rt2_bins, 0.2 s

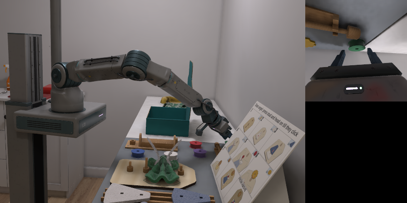R 801 133 38, 59 40 -70, -56 83 0, 70. Base. Camera 724 -1275 454, -20 96 -18, 98 21 4

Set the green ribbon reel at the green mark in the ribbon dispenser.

0 128 129 117 128 128 128 93 128 128 128
